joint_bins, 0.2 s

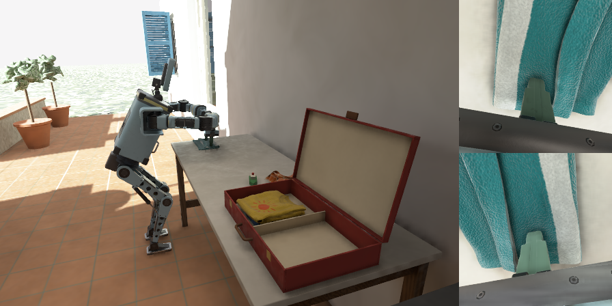R joints 116 22 -94 93 90 -86 -17, 497 -65 823, -9 0 -100, 100 -2 -9, 0. L joints 119 28 -98 96 93 -83 -25, 503 115 823, -10 0 -100, -99 4 10, 0. Torso joints 358. Base. Camera -73 -2227 1480, 30 90 -31, 94 -33 -3

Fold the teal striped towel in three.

127 128 128 127 128 128 128 1 127 128 128 128 127 129 128 1 128 128 128 128
